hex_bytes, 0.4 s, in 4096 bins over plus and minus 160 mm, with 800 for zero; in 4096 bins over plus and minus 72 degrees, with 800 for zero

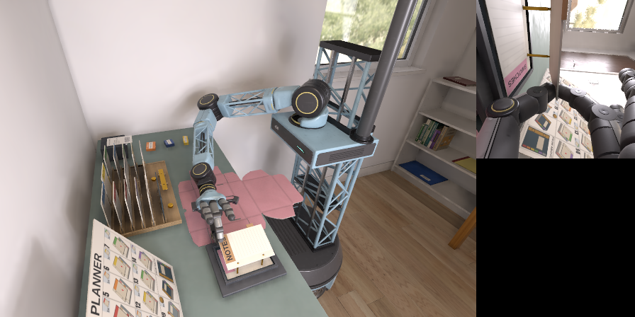R -35 631 522, 28 10 -96, 3 -99 -10, 0, tips 0 -10 175, 30 97 176, 0 9 178, -30 98 175. Base. Camera 717, 2 55 84, 100 -3 0

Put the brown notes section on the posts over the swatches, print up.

80D78781683D7FF7F1FF8800800800800800800800800800800800800800800800
